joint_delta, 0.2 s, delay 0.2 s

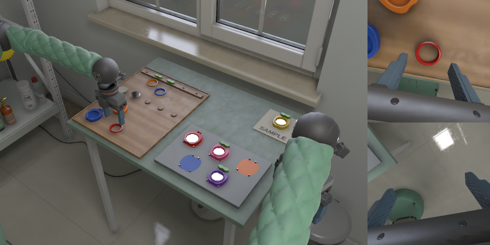R joints 110 65 -95 93 99 -102 28, 774 -525 268, 0 0 -100, 0 -100 0, 110. L joints 88 54 -89 122 88 -90 85, 650 205 66, 0 0 -100, 30 -95 0, 65. Torso joints 521. Camera 274 -821 995, 41 62 -67, 82 -57 -2

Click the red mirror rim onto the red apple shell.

L479500492500477514501500
